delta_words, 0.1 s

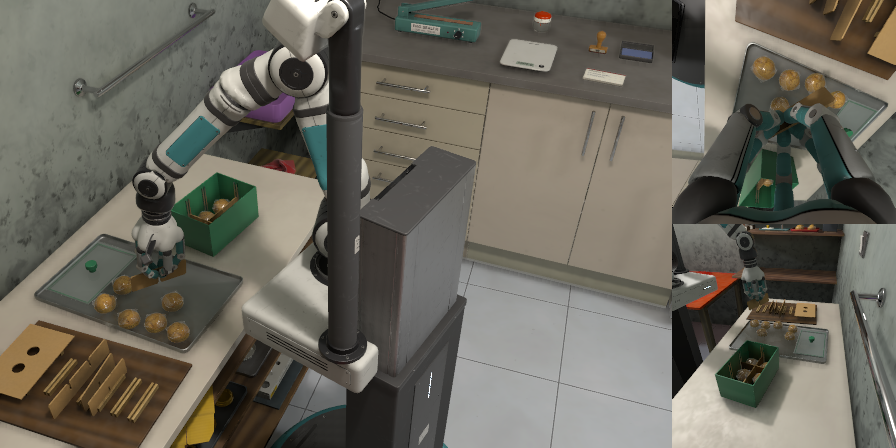R -387 1040 1165, -12 99 3, -56 -9 82, 9, tips 0 -12 145, 13 -5 146, 8 10 146, -8 10 146, -12 -5 146. Base. Camera 1223, 0 62 79, 100 0 0

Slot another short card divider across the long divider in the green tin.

R right 9 away 55 tipnear 1 cw 9 tipright 1 close 9t500500500i497502498m498497498r502497498l504502498 B500500500
